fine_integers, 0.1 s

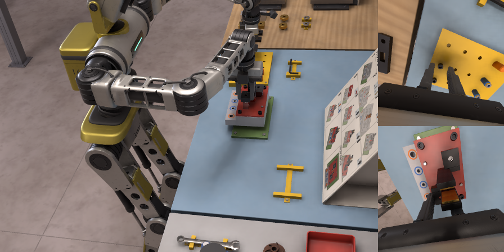R 444 5 1001, 0 0 -100, 100 0 0, 29. L 415 392 931, -1 0 -100, 14 -99 0, 28. Base. Camera 670 -1291 2017, -24 72 -65, 97 22 -12
44439,491,100142,-22159,-22268,-15,2928,41472,39233,93148,-31317,-2267,78,2819,0,0,0

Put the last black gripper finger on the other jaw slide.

44429,491,100073,-22153,-22268,-23,1928,41477,39216,93174,-31317,-2265,79,2819,0,-2,-5
